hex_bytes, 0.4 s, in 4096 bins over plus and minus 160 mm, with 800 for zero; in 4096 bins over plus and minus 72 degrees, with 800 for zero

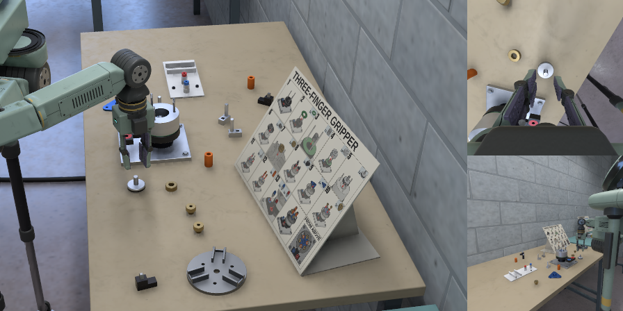R -205 1049 1451, 0 100 0, -88 0 -47, 32. Base. Camera 1139, 1 58 81, 100 -3 0

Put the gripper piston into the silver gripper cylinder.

8058048D280680481BBAD800800800
